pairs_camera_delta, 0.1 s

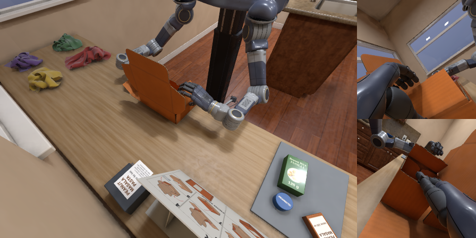R -147 -165 928, 46 72 51, 59 17 -79, 28, tips 55 104 75, 27 140 101, 4 154 102, -17 145 98, -41 122 86. L 37 -114 734, -67 -10 73, 42 77 49, 80, tips 14 9 124, 21 -86 125, 4 -85 125, -12 -85 121, -28 -86 109. Base. Camera 638, -2 -61 -79

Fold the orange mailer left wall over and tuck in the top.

R: position x=+1 y=+2 z=+3 rotation rx=+0.2 ry=+0.0 rz=+0.0 grip=+1 thumb thumb_x=+1 thumb_y=-1 thumb_z=+1 index index_x=+0 index_y=+4 index_z=-5 middle middle_x=+0 middle_y=-1 middle_z=+1 ring ring_x=+0 ring_y=+0 ring_z=+0 little little_x=+0 little_y=-2 little_z=+1 | L: position x=+0 y=+3 z=+1 rotation rx=+0.0 ry=+0.0 rz=+0.0 grip=-6 thumb thumb_x=+1 thumb_y=-10 thumb_z=+2 index index_x=+0 index_y=-2 index_z=+0 middle middle_x=+0 middle_y=-4 middle_z=+0 ring ring_x=+0 ring_y=-1 ring_z=+0 little little_x=+0 little_y=-2 little_z=+0 | base forward=+0 left=+0 turn_left=+0.0
